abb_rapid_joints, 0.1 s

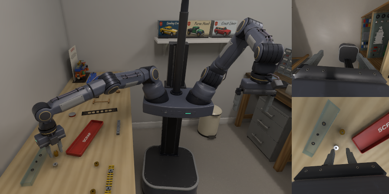R joints 29 70 -54 22 36 82 83, 556 -607 72, 0 0 -100, -77 64 1, 36. L joints -7 22 0 78 -20 83 10, 498 238 320, 0 0 -100, 0 -100 0, 110. Torso joints 573. Base. Camera 1146 -149 697, -88 -5 -47, -7 100 1
T_ROB_R: MoveAbsJ [28.7,69.8,-54.2,21.9,36.4,82.2,83.4], vmax, fine, tool0;
T_ROB_R: g_MoveTo 35.9;
T_ROB_L: MoveAbsJ [-7.4,22.4,-0.3,77.7,-19.9,82.9,10.2], vmax, fine, tool0;
T_ROB_L: g_MoveTo 110.0;
Set_torso [573.2];
Set_base [0.0,0.0,0.0];

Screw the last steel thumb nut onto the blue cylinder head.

T_ROB_R: MoveAbsJ [28.2,69.1,-54.2,23.5,36.4,81.6,82.7], vmax, fine, tool0;
T_ROB_L: MoveAbsJ [-7.6,21.6,-0.2,78.5,-20.0,82.7,10.4], vmax, fine, tool0;
Set_base [22.7,4.9,0.1];
